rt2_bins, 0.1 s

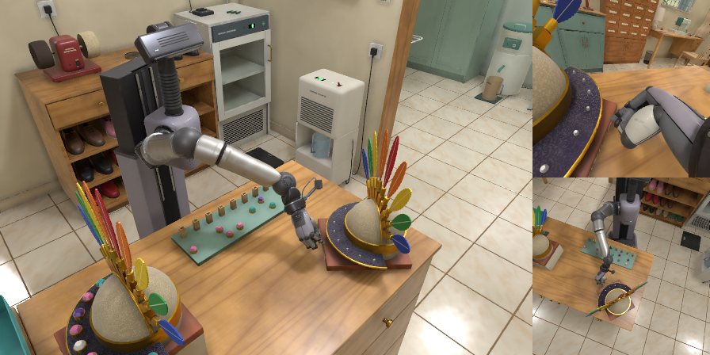R 701 -228 54, 55 23 -80, 35 -94 -3, 0, tips 17 36 68, 15 37 103, 5 37 63, -9 34 56. Base. Camera 892 -985 839, -35 73 -58, 90 43 -1

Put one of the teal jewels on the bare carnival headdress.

0 140 121 125 129 129 137 255 128 128 128 128 128 128 128 128 128 128 128 128 128 128 128
